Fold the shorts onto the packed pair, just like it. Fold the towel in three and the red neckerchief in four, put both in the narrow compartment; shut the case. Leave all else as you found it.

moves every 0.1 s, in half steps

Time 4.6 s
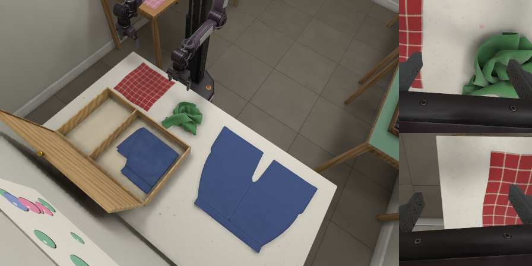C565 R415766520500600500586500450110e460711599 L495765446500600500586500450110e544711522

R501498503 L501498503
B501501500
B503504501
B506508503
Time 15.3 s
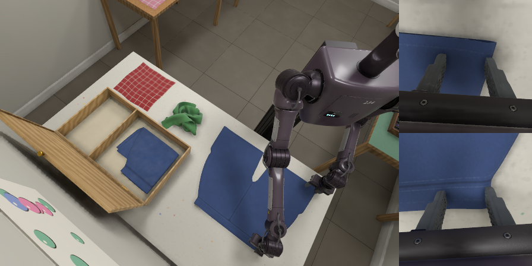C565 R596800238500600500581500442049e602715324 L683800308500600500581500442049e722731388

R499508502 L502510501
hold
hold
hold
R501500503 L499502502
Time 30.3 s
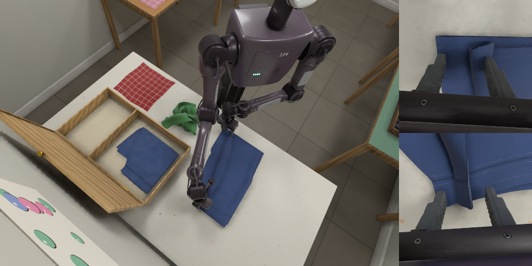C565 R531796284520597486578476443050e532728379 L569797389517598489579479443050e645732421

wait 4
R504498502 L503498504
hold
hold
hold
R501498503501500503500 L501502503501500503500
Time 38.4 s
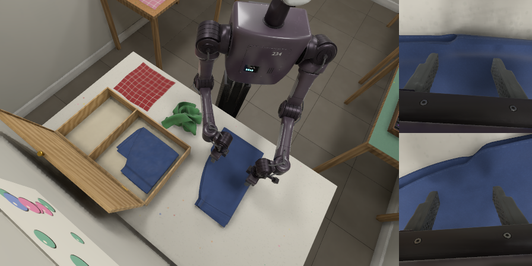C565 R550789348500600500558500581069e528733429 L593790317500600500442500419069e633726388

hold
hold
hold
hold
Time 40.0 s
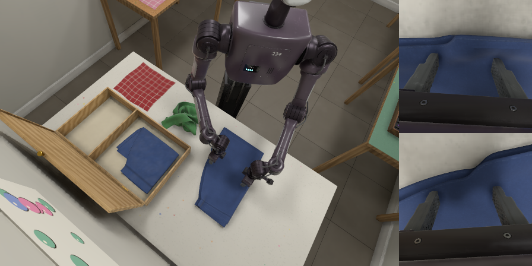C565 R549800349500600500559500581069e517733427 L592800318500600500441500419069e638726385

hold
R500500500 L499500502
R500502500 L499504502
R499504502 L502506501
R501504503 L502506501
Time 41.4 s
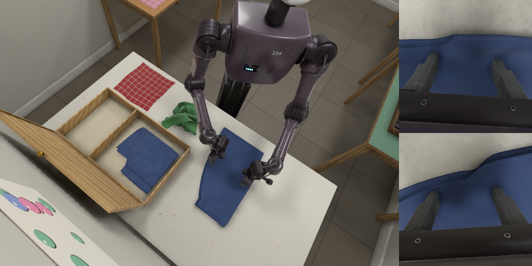C565 R549802349500600499559500581069e516733426 L592802318500600500442500419069e639725384

hold
hold
hold
R499506502500500500494 L501506503500500500494
hold
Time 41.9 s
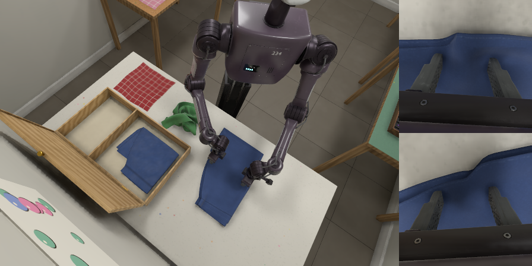C565 R549802349500600500559500581058e516733426 L592802318500600500442500419058e639725384

R499504502
hold
R499504502500500500494 L501506503500500500494
hold
L503506504
hold
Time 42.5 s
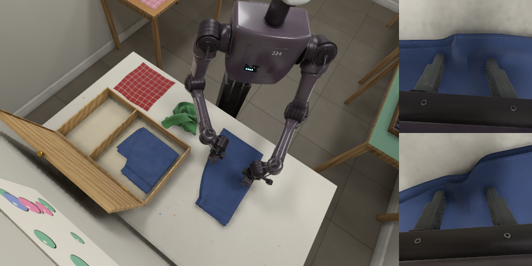C565 R549802349500600500559500581053e516733426 L592802318500600500442500419052e639725384

R500506504502500501494 L503506504500500500494
hold
hold
hold
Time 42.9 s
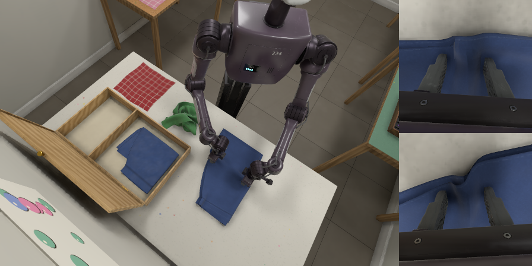C565 R549802349500600500559500581047e516733426 L592802318500600500442499419047e639725384

R501504503500500500494 L503508504501500498494
hold
R498506504 L503506504500500500500
hold
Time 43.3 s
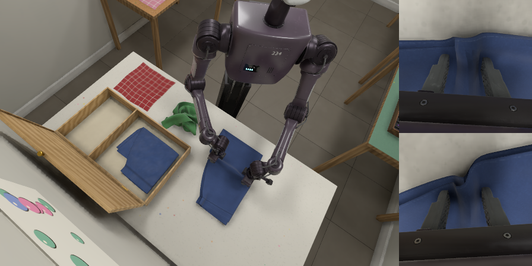C565 R549802349500600500559500581041e516733426 L592802318500600500441500419041e639725384

R500504504500500500494 L503508504500500500493
hold
R499506502
L503506504
R500506504502500501494 L503506504500500500494
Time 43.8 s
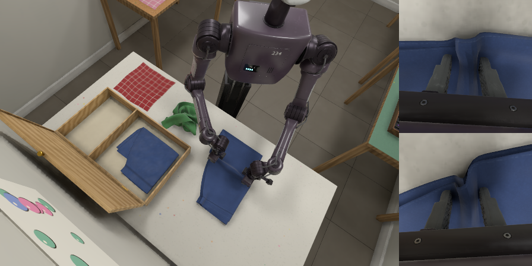C565 R549802349500600500559500581035e516733426 L592802318500600499441499419035e639725384

hold
L501508503
hold
R498506504500500500493 L503506504501500498494
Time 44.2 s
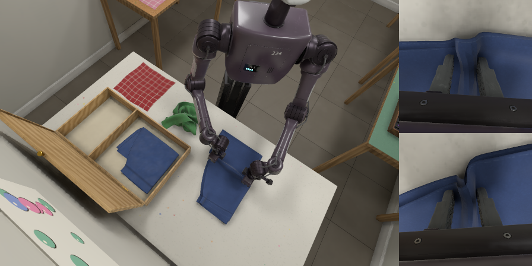C565 R549802349500600500559500581024e516733426 L592802318500600499441499419024e639725384

hold
hold
hold
R500506504500500500494 L501508503500500500493
hold
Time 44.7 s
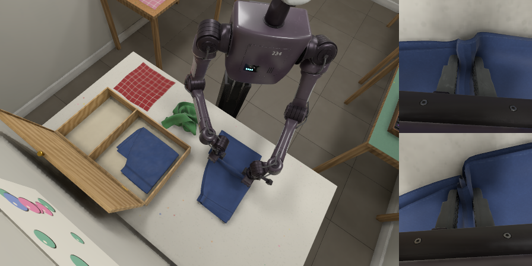C565 R549802349500600499559500581018e516733426 L591802318500600499441500419018e639725384

L502506505
hold
R498506504502498501494 L503508504502500501493
hold
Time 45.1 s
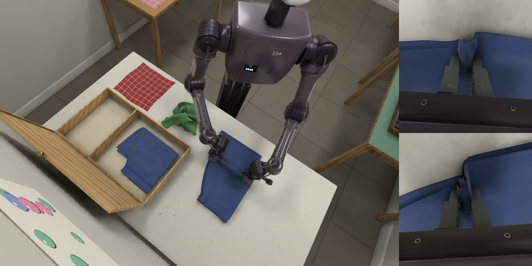C565 R549802348500600499559500581013e516733426 L591802318500600500441500419014e639725384

hold
R500506504 L503506504
R500506504502500501495 L503506504500500500494
hold
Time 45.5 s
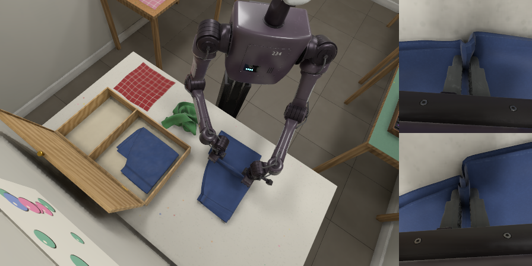C565 R549802349500600500558500581010e516733426 L591802318499600500441499419008e639725384

hold
R498508504 L504508506501500498500
R498508504500500500495
R498508504500500500495
R498506504
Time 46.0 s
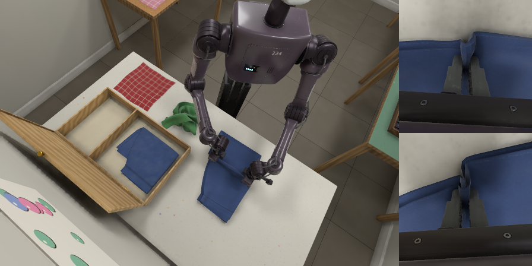C565 R549802349500600499558500581008e516733426 L591802318500600499442499419008e639725384

hold
hold
R498508504
hold
R498506504
L505510504
hold
L505508504
hold
R498508504
hold
R498506504
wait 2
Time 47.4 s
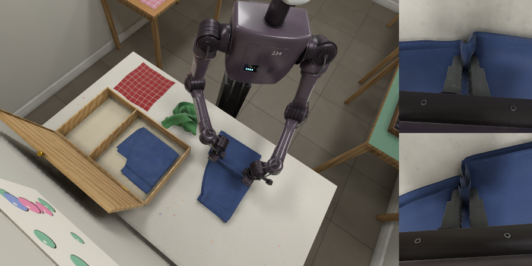C565 R549802349500600499558500581008e516733426 L591802318500600500441499419008e639725384

hold
R498508504
hold
R498506504
hold
hold
hold
R498508504
hold
R498506504
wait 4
R498508504
hold
hold
R498506504
hold
hold
hold
R498508504
hold
hold
R498506504
hold
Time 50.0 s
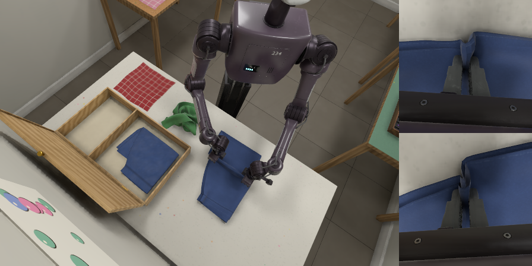C565 R549802349500600499558500581008e516733426 L591802318500600500442499419008e639725384

R498508504
hold
hold
R498506504
hold
R498508504
hold
hold
R498506504
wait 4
Le496504507
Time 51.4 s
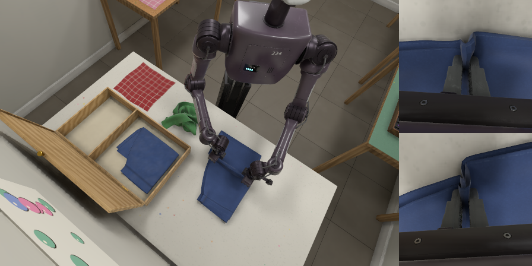C565 R549802349500600499558500581008e516733426 L591802318500600500441499419008e639725384

L503508504e490510520
Le489512528
Le488512530
Le488512530
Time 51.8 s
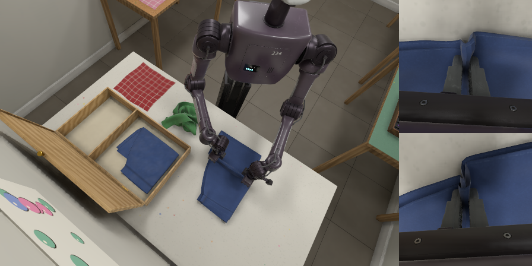C565 R549802349500600499558500581008e516733426 L591802318499600500442500419008e636728390

Le489510526
Le491508522
Le490506520
Re504500506 L504508506
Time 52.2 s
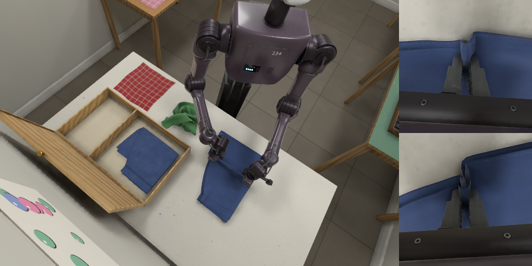C565 R549802349500600499558500581008e516733426 L591802318500600500442500419008e632730395

Re509500518
Re510500521
Re509498518
Re508498515
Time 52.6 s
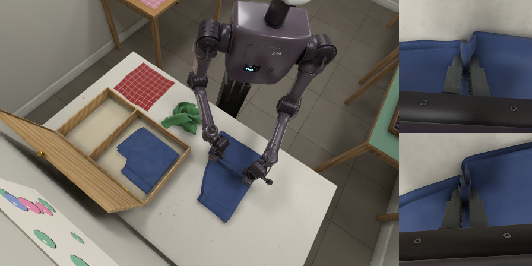C565 R549802349501600500558500581008e519733431 L591802318500600499441499419008e633730396

Re507500512
Re508500511
hold
Re509500504
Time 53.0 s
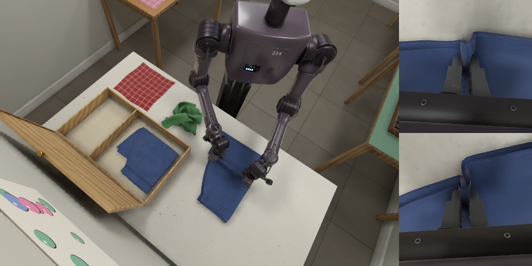C565 R549802348500600499558500581008e521733433 L591802318500600499441499419008e633730396

hold
Re512500499
hold
Re516502495
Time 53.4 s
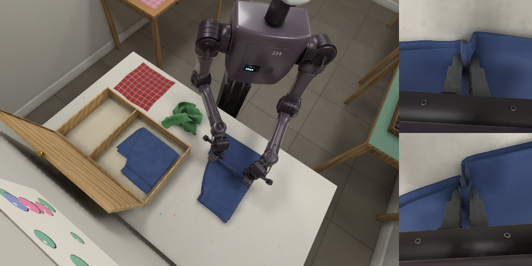C565 R549802349501600499558500581008e524733434 L591802318500600499441499419008e633730396

hold
Re519500489
R498500504 L503500504
R500492504501502503500 L505490504500500500500
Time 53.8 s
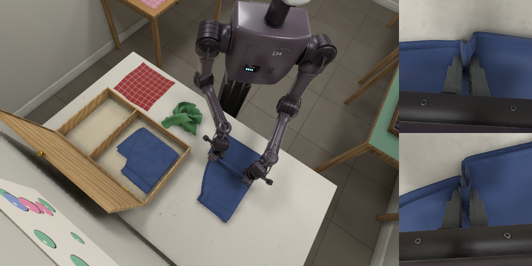C565 R549802349500600500558500581008e527733434 L592802318500600500441500419008e633730396

R499472502498502504500 L503470504497500501500
R500448500496500505500 L501450503495500502500
R501432498493500505500 L500434500494500504500
R500424496492500507500 L501424498493500505500
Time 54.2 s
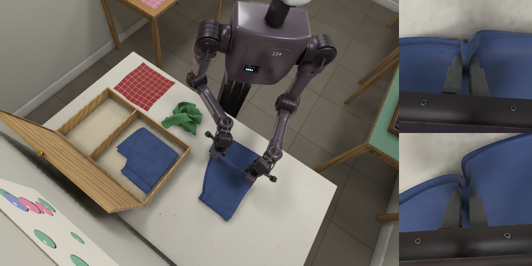C565 R549790348496600495559506581008e518733432 L592790318497600496442495419008e632731400

R499422493492498507500 L503420495492498507500
R500422491490498506500 L503422495490498506500
R502422487490498506500 L504422493489498508500
R501422485489496508500 L504422491489496508500
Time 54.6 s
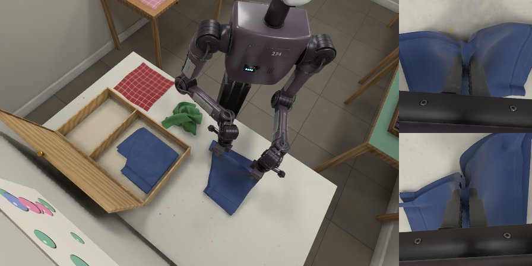C565 R549774346492599489557514581008e504730423 L592774317492599489443486419008e628731405

R500424478488494510500 L505424485488494507500
R499428470487492509500 L507428481488492507500
R501430462488490507500 L509430478487490509500e491498496
R501434458487490509500e488482443 L509432473487490509500e501498494
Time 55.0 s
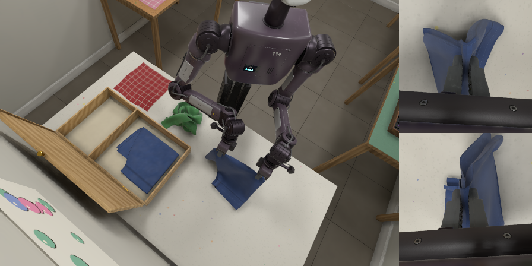C565 R549756338486596478550526583008e497727412 L594756311486596477450474417008e624731406

R501436453485488508500 L510436471485490508500
R500438451485488508500 L508438470485488508500
R498440450486488506500 L509440469486488506500
R497442447486488506500 L507442468486488506500
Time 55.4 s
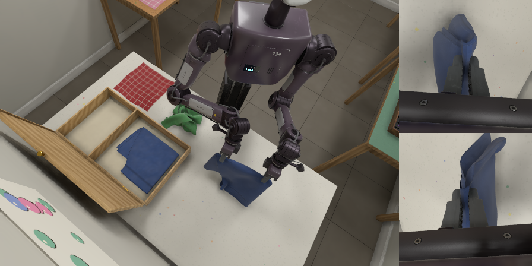C565 R549743326483592466540538583008e496723402 L596743304484593466459462417008e623730403

R498444445486488506500 L508444466486486506500
R499444444486486506500 L507444463486486506500
R498448441486486506500 L505446462487488505500
R496450440487488505500 L505450462487488505500
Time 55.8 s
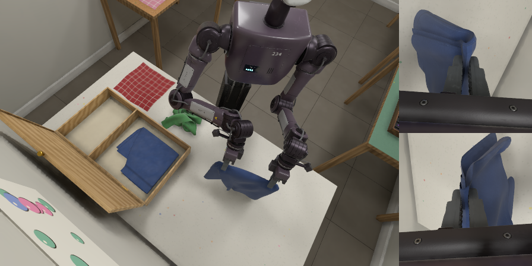C565 R548731313483588455530548582008e499721394 L597731295484588455470452418008e625729396

R494452439487488505500 L503454462487488505500
R495454437487486505500 L502454459487488505500
R496456436487486503500 L501456458487486503500
R494460435489488504500 L502458456487486503500
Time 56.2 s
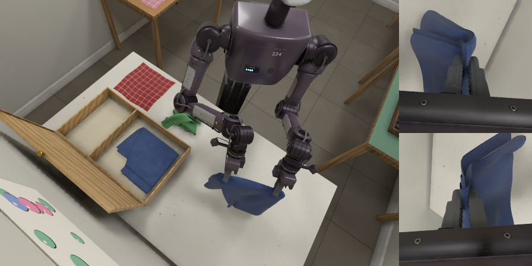C565 R547722298486583446521556580008e505720389 L597721285487583445479444420008e628726388

R492462434489488504500 L500460455487488503500
R493462432487488503500 L500464455489488504500
R493464432488486501500 L500466455490486502500
R493468432488486501500 L498466454490486502500
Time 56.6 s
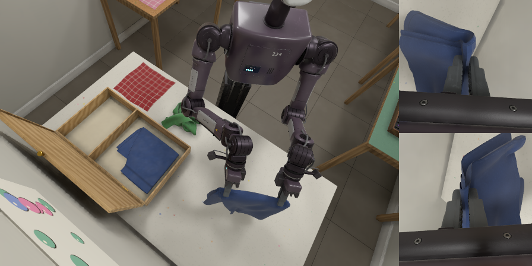C565 R545714282491579439512562578008e513719383 L597714274491578438488438423008e632722378

R495472437488488501500 L499470457490488502500
R496476445490490502500 L496476462491490500500
R495482460493492501500 L497482474493494501500
R498490477 L498488486495496502500
